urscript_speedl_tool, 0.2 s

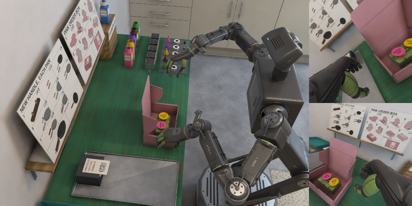R 125 1117 1291, -21 88 -43, -97 -24 -2, 26, tips 14 26 124, 21 67 125, 4 67 125, -13 68 121, -28 70 109. L 87 1216 909, -17 98 3, 97 18 -18, 62, tips 15 -8 124, 21 -86 125, 3 -85 125, -12 -86 122, -28 -88 109. Base. Camera 2160, 1 72 69, 100 -2 0

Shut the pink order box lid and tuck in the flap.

speedl(in_tool([0.084, 0.124, -0.068, -0.18, 0.07, 0.33]), a=5) # right
rq_move(186) # right
set_thumb([0.000, 0.000, 0.000]) # right
set_index([0.000, 0.000, 0.000]) # right
set_middle([0.000, 0.000, 0.000]) # right
set_ring([0.000, 0.000, 0.000]) # right
set_little([0.000, 0.000, 0.000]) # right
speedl(in_tool([-0.112, -0.106, -0.004, 0.71, 0.02, 0.08]), a=5) # left
rq_move(89) # left
set_thumb([0.000, 0.000, 0.000]) # left
set_index([0.000, 0.000, 0.000]) # left
set_middle([0.000, 0.000, 0.000]) # left
set_ring([0.000, 0.000, 0.000]) # left
set_little([0.000, 0.000, 0.000]) # left
set_base([0.000, 0.000, 0.00])
